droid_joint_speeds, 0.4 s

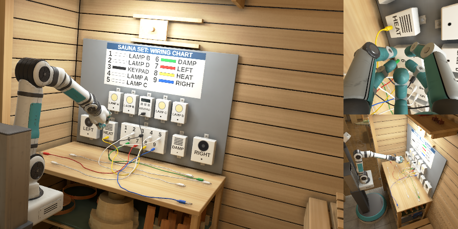R joints -2 -2 119 54 9 15, 676 53 209, 84 15 -53, 33 -91 26, 25, tips 0 -24 147, 24 -8 147, 10 13 147, 13 -17 93, -16 -5 146. Torso joints 588. Base. Camera -893 -927 609, 92 35 -17, 37 -92 11

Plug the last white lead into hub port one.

[0.13, 0.15, -0.18, -0.13, 0.77, 0.14, 0.84, 0.000, 0.000, 0.000, 0.000, 0.000, 0.000, 0.000, 0.000, 0.000, 0.000, 0.000, 0.000, 0.000, 0.000, 0.000, 0.000, 0.000, 0.000, 0.000]
